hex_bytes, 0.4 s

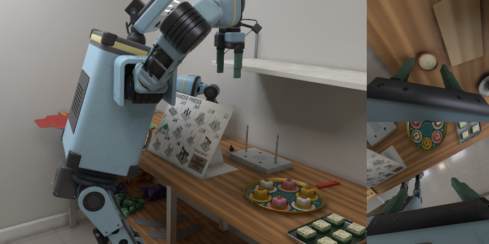R 143 161 1243, 0 100 0, 33 0 -94, 110. L 148 562 1941, 0 100 -1, -100 1 3, 66. Base. Camera 603, 0 25 97, 100 -2 0

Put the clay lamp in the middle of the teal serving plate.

8008008008008008000008038068E68008008006DC800800800
